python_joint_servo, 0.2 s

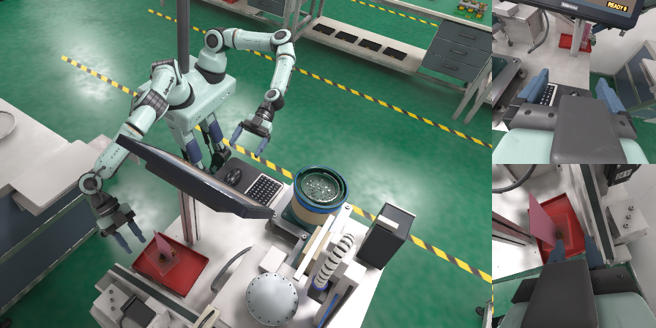R joints 44 53 -57 58 -83 -70 77, 334 -738 93, 73 -10 -68, -14 -99 0, 40. L joints 3 66 52 88 -4 16 -73, 418 -272 182, 4 -93 -36, -100 -5 0, 94. Torso joints 333. Camera 847 -1011 1042, -33 58 -74, 83 55 6
right.servo_j([0.772, 0.918, -0.987, 1.013, -1.440, -1.218, 1.341])
right.gripper.move(0.040)
left.servo_j([0.053, 1.158, 0.905, 1.533, -0.063, 0.276, -1.281])
left.gripper.move(0.094)
torso.move(0.333)

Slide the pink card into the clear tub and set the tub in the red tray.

right.servo_j([0.843, 0.886, -0.997, 0.974, -1.465, -1.295, 1.361])
right.gripper.move(0.068)
